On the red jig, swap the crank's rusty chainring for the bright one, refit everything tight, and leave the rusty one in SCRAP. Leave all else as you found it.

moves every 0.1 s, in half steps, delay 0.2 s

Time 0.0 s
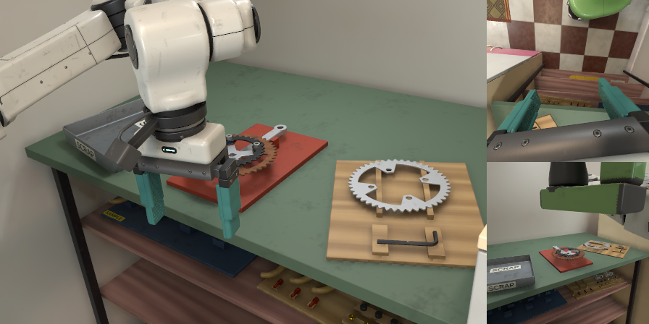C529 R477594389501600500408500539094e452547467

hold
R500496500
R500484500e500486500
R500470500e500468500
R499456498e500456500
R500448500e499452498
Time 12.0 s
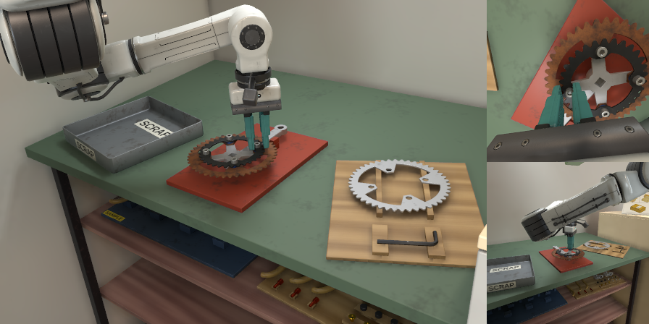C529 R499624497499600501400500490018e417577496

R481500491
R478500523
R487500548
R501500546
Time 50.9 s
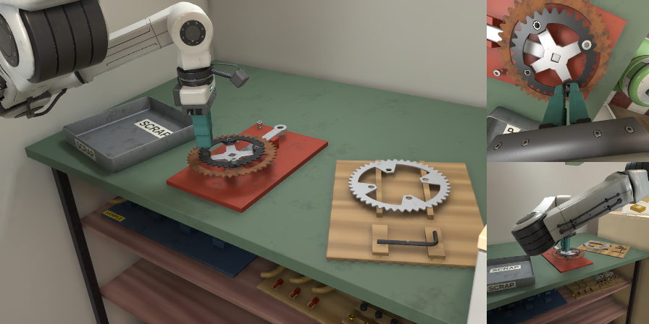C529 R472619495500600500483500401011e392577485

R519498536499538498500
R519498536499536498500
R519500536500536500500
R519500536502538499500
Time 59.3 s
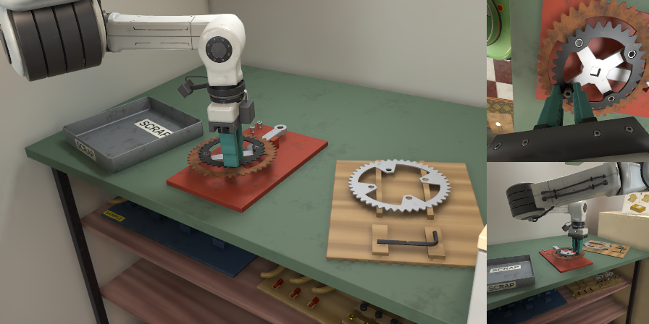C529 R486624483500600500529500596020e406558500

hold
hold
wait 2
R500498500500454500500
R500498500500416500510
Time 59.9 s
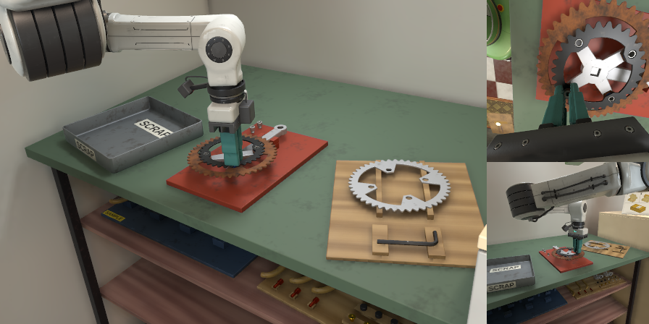C529 R486624483500600500529500596011e406558500

R500500500500434500506
hold
R500500500500496500500
hold
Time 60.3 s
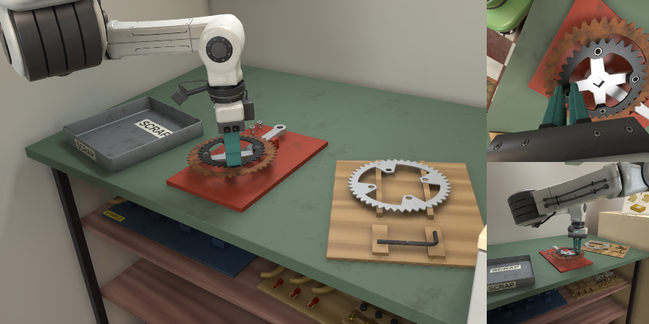C529 R486624483500600500490500600011e405563498

hold
R501498498
R502498491
R500498485e501496504
R485500486
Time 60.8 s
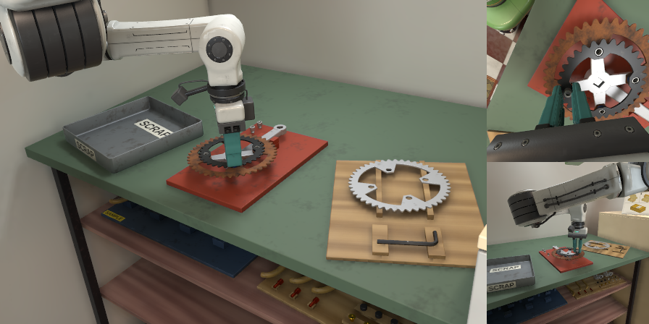C529 R486624483500600500488500599017e405563498

R474500489
R476500503
R491500519
R524500524
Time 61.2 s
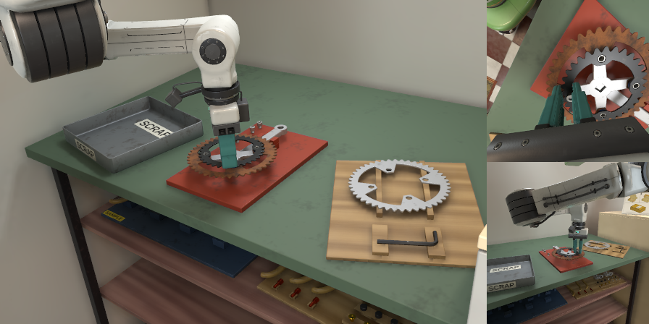C529 R484624482500600501488499599018e403562497

R548498513
R543500498
R517500480
R478498475
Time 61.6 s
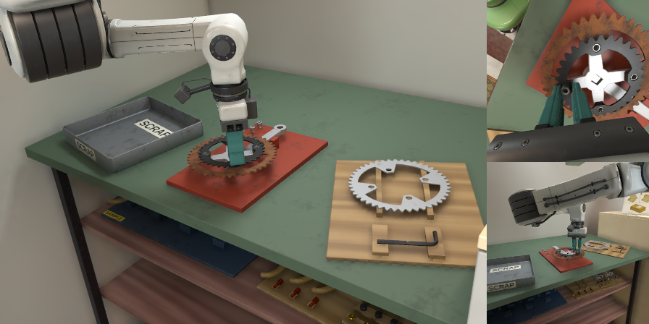C529 R487624484500600499489501599018e406563499

R452498485
R454498501
R482500518e477488494
R524500524
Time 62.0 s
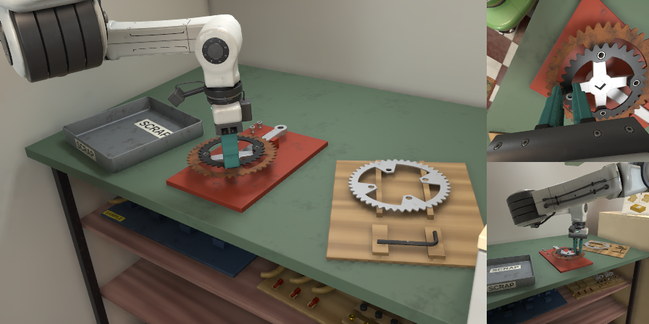C529 R485624482500600501488499599018e404563498

R550500514
R543500498
R515500481
R476500476
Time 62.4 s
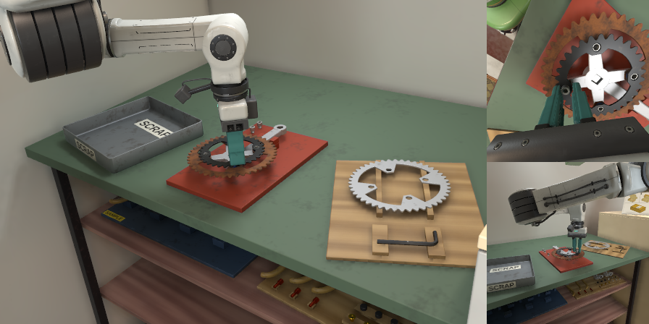C529 R489624484500600499489501599018e406562499

R452500487
R457498502
R482498518
R521500523
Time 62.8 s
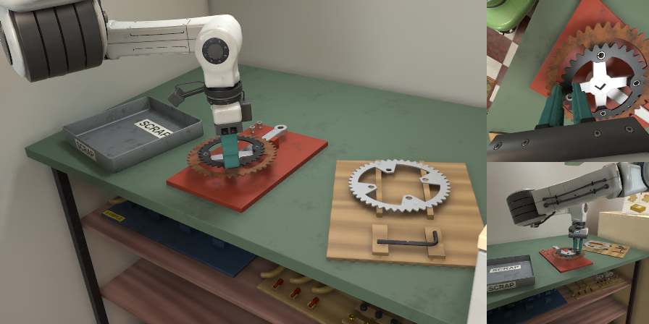C529 R484624482500600500488500599018e404563498

R548500513
R546500499
R518500482e521500508
R476500476e479496494
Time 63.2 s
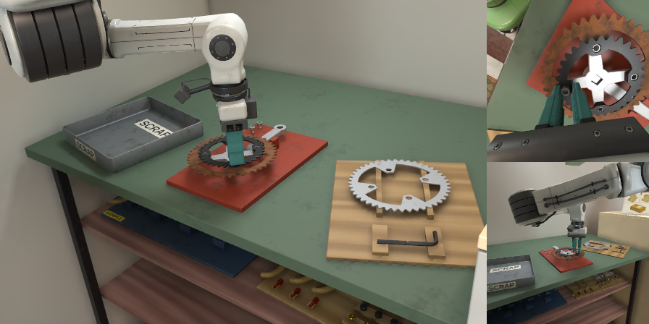C529 R487624484500600499489501599018e406563499

R450500486e449492482
R457500502
R485498521
R523500522
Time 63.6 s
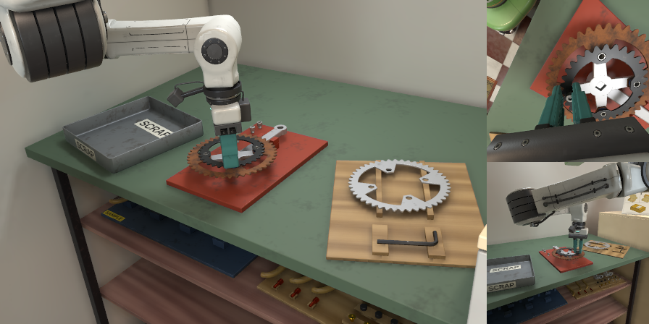C529 R485624482500600501488499599018e404562498

R548500513
R543500496
R515500481
R476498476
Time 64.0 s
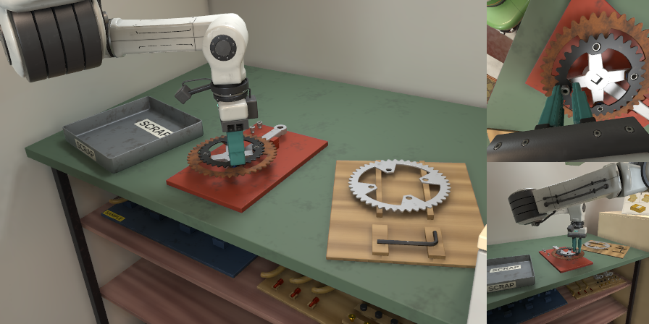C529 R489624484500600499489501599018e406562499

R450498487
R459498504
R485500519
R523500522
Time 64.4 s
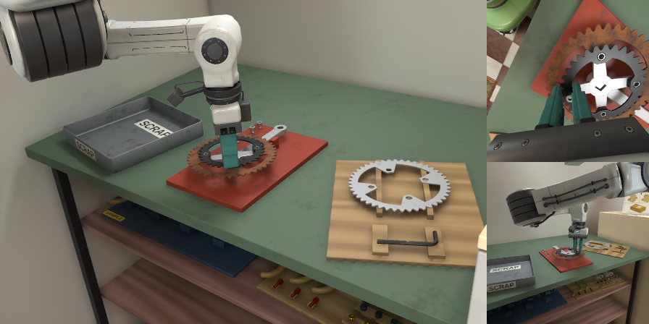C529 R483624482500600500488500599018e404563498

R548500513
R543500498
R515498481e521498508
R476498476
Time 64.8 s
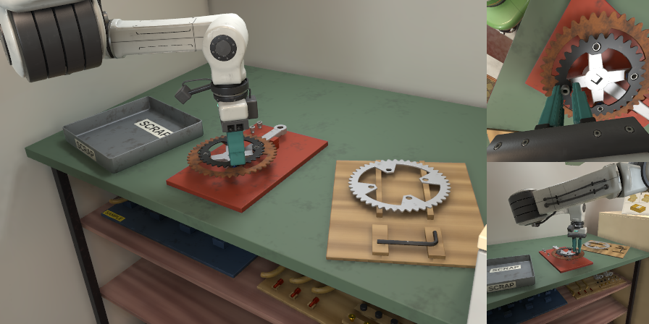C529 R488624484500600499489501599018e406563499

R450500486
R457500502
R483500520
R511500522
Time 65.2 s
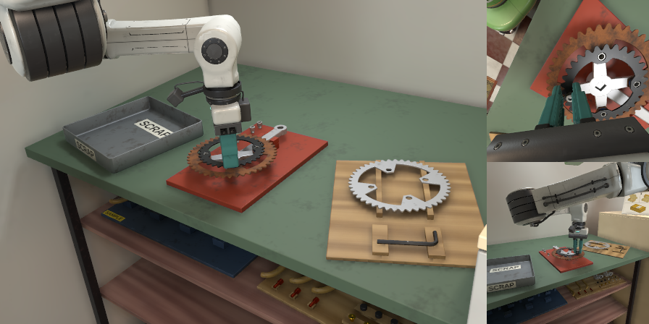C529 R484624482500600501488499599018e404562498

R524498512
R521500502
R508500493
R502498493
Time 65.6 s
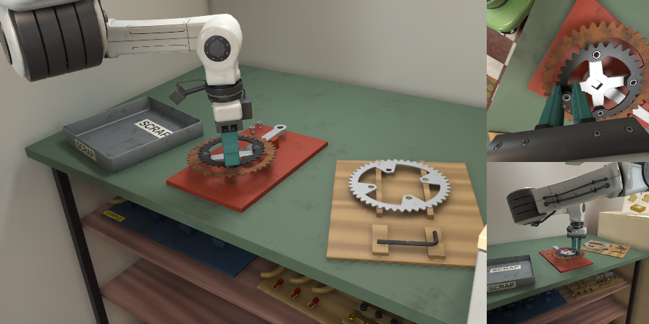C529 R486624484500600499489501599018e404562498

hold
hold
hold
R499496498
R499494498500500500483
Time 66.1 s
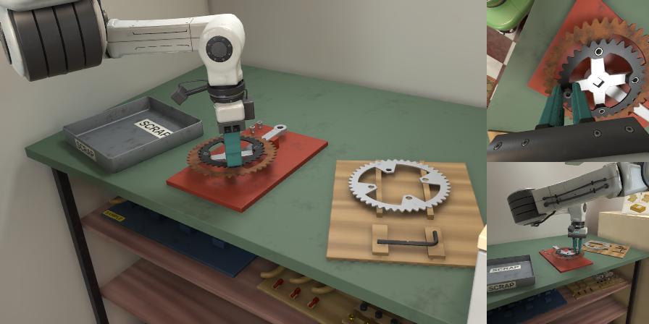C529 R486624483500600500488500599017e405562498

hold
R500498500
hold
hold
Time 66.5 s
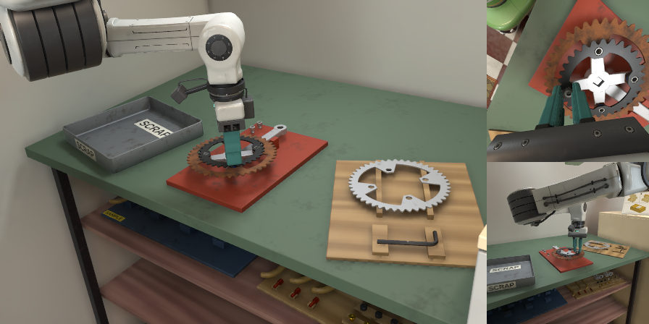C529 R486624483500600500488500599017e405562498

hold
R500500500500492500500
R500500500500458500500
R500500500500420500500e497526490
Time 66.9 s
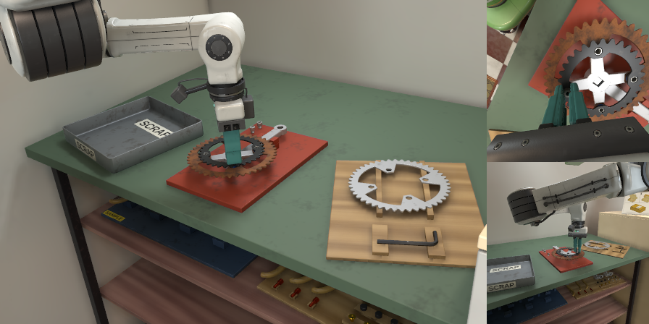C529 R486623483500600500488500599011e405562498

R500500500500400500500
R500498500500398500500
R499498498501396502500
R499500498501396502500e502532487
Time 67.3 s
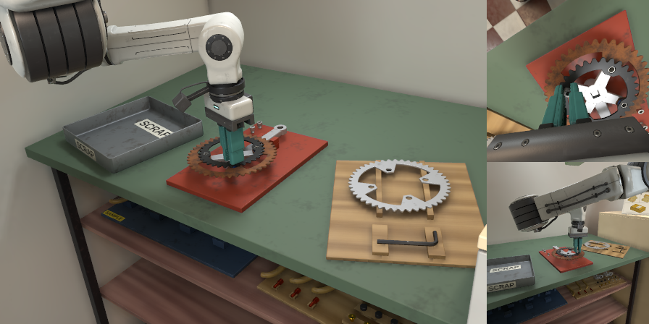C529 R486623483500600500436501577011e404567497

R500500500500396500500e501508496
R498500501500396500500e499502498
R500500500500396500500e501496502
R500498500500404500500
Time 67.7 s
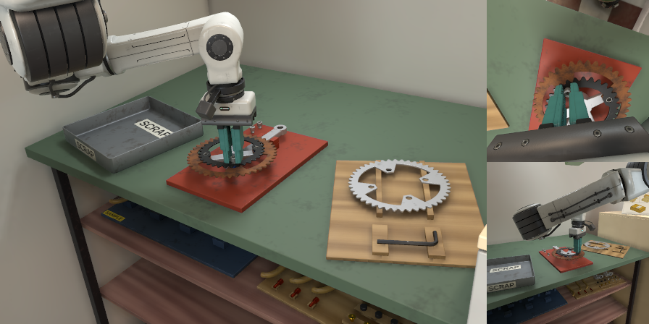C529 R486623483500600500401500512011e404573494

R500496500500438500500
R500496500e502500499
R500494500e502484508
R500492500e500482508
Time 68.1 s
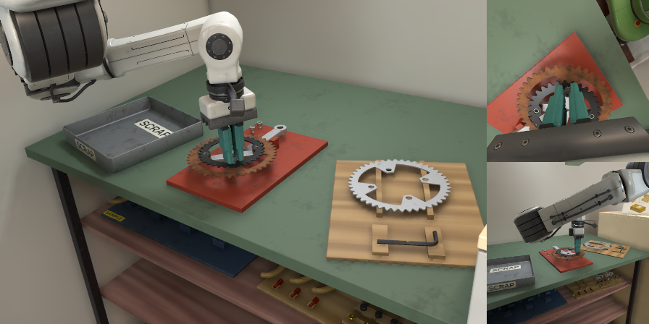C529 R486623483500600500410500457011e404575493

Re500486506
hold
hold
R501484502500508500500
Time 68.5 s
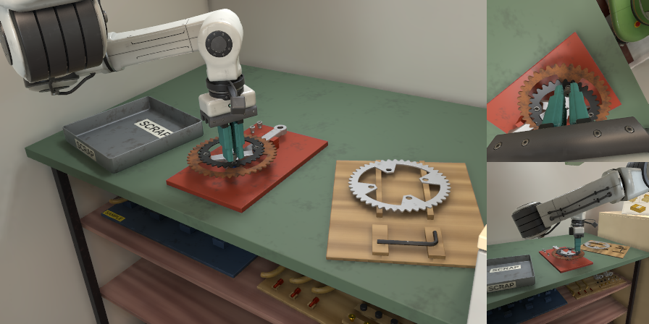C529 R486622483500600500410500457011e404572495

R501472510500518500500
R502476535500526500500
R504490563500532500500
R509498579500538500500
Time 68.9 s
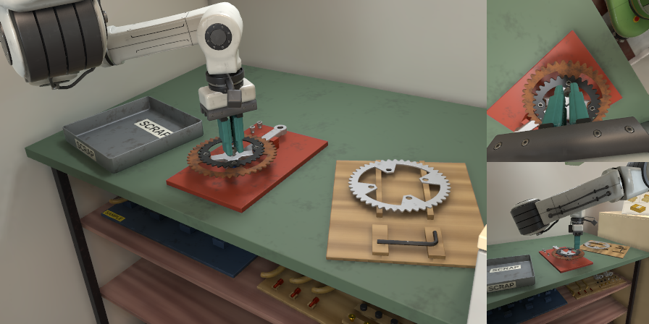C529 R486619485500600500406500465011e405569496

R507500581500540500500
R507500581500538500500
R508498583502538499500e510470514
R508498583502538499500
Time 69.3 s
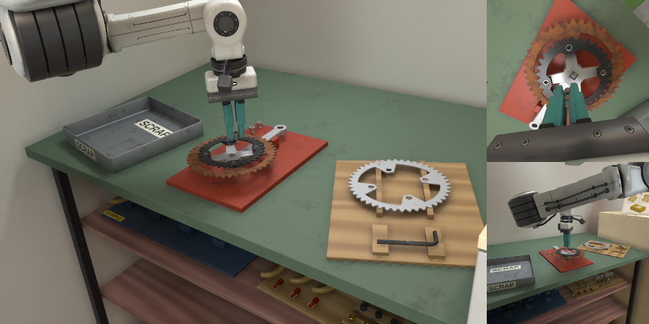C529 R488618499500600499401500488011e405564498

R508500583502540499500
R508500583502540499500
R509500579500538500500
R506510571500538500500
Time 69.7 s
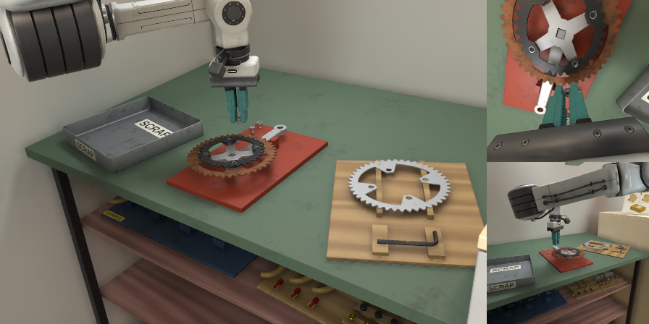C529 R490618519500600500402500520011e408559501

R505524559502540499500
R502544535502538499500e515510502
R501560512502536499500e510520497
R501558502502528499500e505520496
